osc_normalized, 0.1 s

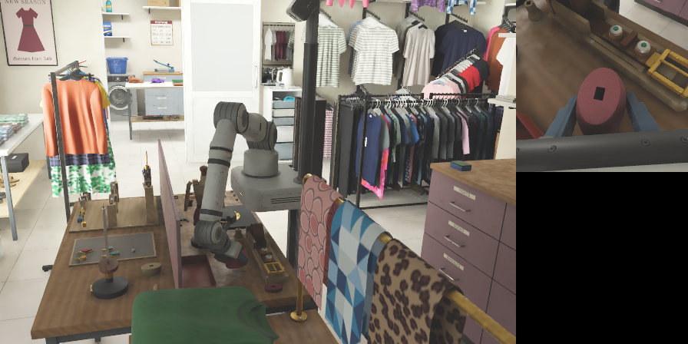R 251 382 59, -50 -49 -71, -70 71 0, 59. Base. Camera 565 1736 786, -26 -92 -29, -96 27 2

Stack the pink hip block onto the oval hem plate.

[0.000, 0.001, 0.003, 0.000, 0.000, 0.000, 0.10, 0.000, 0.000, 0.000]
